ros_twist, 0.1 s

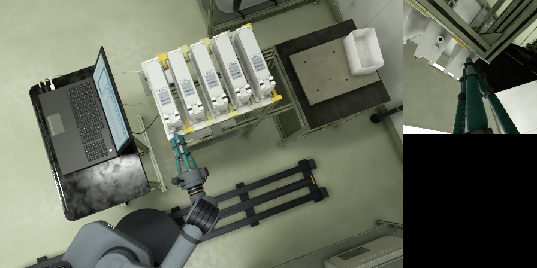R 571 73 305, 63 78 0, -9 8 -99, 19. Base. Camera 445 -110 1610, 14 8 -99, 51 -86 0

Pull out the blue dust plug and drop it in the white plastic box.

twist: {linear: {x: -0.058, y: -0.077, z: 0.001}, angular: {x: 0.00, y: 0.00, z: 0.00}}
gripper: {position: 0.000}
cmd_vel: {linear: {x: 0.000, y: 0.000}, angular: {z: 0.00}}
